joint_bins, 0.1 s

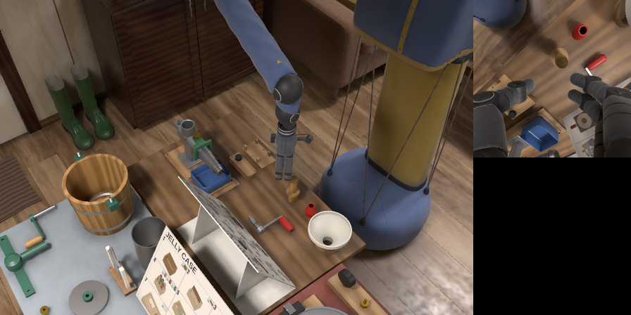R joints 91 17 -109 100 -72 -2 131, 701 28 165, 0 0 -100, 74 67 0, 57, tips 0 -41 176, 15 39 178, -15 39 178. Torso joints 816. Base. Camera 1585 859 1621, -41 -51 -76, -75 66 -3

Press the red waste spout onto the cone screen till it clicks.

124 124 130 126 127 126 144 96 128 128 128 128 128 128 128 128 128 128 128 128 128
